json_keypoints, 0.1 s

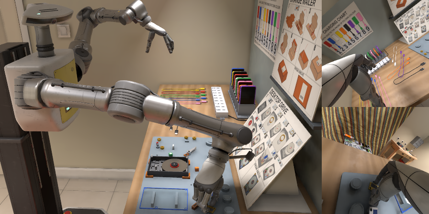R 672 -380 16, -3 -5 -100, -57 -82 6, 6, tips 17 35 123, 18 67 125, 7 47 80, -11 44 71. L 451 419 335, 0 0 -100, -100 0 0, 104, tips 9 10 133, 25 -112 135, 6 -113 135, -11 -113 131. Base. Camera 605 -1133 662, -9 92 -38, 100 9 -2
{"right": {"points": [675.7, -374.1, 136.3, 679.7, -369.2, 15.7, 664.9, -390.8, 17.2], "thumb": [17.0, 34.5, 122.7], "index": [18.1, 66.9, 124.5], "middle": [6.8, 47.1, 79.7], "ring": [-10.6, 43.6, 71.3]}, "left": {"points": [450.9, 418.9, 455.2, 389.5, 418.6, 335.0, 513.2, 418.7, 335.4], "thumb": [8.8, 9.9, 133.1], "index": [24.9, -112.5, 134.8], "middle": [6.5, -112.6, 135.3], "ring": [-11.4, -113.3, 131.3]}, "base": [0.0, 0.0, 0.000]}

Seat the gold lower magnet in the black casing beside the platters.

{"right": {"points": [675.9, -374.3, 136.2, 678.1, -371.9, 15.8, 666.8, -388.4, 16.9], "thumb": [18.0, 39.5, 120.8], "index": [19.3, 61.1, 121.6], "middle": [6.8, 47.1, 77.3], "ring": [-10.6, 43.7, 68.8]}, "left": {"points": [451.1, 418.8, 455.1, 389.7, 418.6, 334.8, 513.4, 418.7, 335.3]}}
